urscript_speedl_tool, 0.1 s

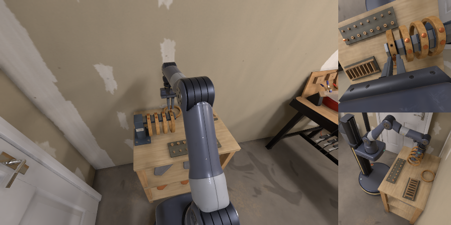R 10 501 586, 4 98 -20, -98 -1 -20, 12. Base. Head -10 43. Camera 711, 0 68 73, 100 0 0

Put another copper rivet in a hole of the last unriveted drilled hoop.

speedl(in_tool([0.003, -0.002, 0.054, 0.00, 0.00, 0.00]), a=5)
rq_move(255)
set_base([0.000, 0.000, 0.00])
set_head([0.00, 0.00])
